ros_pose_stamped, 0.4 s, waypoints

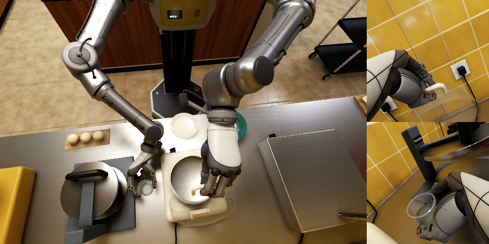R 841 -252 56, 82 22 -53, 26 -97 0, 42, tips 14 20 134, 25 78 135, 7 79 135, -11 44 63. L 882 -70 361, 48 -22 -85, -87 0 -49, 5, tips 17 -43 134, 26 -65 135, 7 -62 136, -11 -44 66. Camera 913 -144 778, -43 10 -90, 15 99 4
right_pose: {position: {x: 0.8410, y: -0.2520, z: 0.0555}, orientation: {x: -0.867, y: -0.112, z: -0.481, w: 0.063}}
right_gripper: {position: 0.0424}
right_thumb: {thumb_x: 0.0136, thumb_y: 0.0200, thumb_z: 0.1337}
right_index: {index_x: 0.0255, index_y: 0.0779, index_z: 0.1352}
right_middle: {middle_x: 0.0070, middle_y: 0.0792, middle_z: 0.1347}
right_ring: {ring_x: -0.0106, ring_y: 0.0440, ring_z: 0.0632}
left_pose: {position: {x: 0.8820, y: -0.0701, z: 0.3606}, orientation: {x: -0.660, y: 0.698, z: -0.258, w: 0.102}}
left_gripper: {position: 0.0048}
left_thumb: {thumb_x: 0.0172, thumb_y: -0.0426, thumb_z: 0.1343}
left_index: {index_x: 0.0259, index_y: -0.0651, index_z: 0.1349}
left_middle: {middle_x: 0.0071, middle_y: -0.0622, middle_z: 0.1355}
left_ring: {ring_x: -0.0108, ring_y: -0.0445, ring_z: 0.0657}

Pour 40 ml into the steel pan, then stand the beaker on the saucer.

right_pose: {position: {x: 0.8406, y: -0.2519, z: 0.0585}, orientation: {x: -0.867, y: -0.112, z: -0.481, w: 0.063}}
right_gripper: {position: 0.0277}
right_thumb: {thumb_x: 0.0136, thumb_y: 0.0400, thumb_z: 0.1297}
right_index: {index_x: 0.0243, index_y: 0.0676, index_z: 0.1333}
right_middle: {middle_x: 0.0067, middle_y: 0.0697, middle_z: 0.1320}
right_ring: {ring_x: -0.0107, ring_y: 0.0470, ring_z: 0.0600}
left_pose: {position: {x: 0.8814, y: -0.0700, z: 0.3616}, orientation: {x: -0.660, y: 0.698, z: -0.258, w: 0.103}}
left_gripper: {position: 0.0000}
left_thumb: {thumb_x: 0.0173, thumb_y: -0.0470, thumb_z: 0.1331}
left_index: {index_x: 0.0257, index_y: -0.0636, index_z: 0.1344}
left_middle: {middle_x: 0.0069, middle_y: -0.0604, middle_z: 0.1343}
left_ring: {ring_x: -0.0108, ring_y: -0.0445, ring_z: 0.0656}
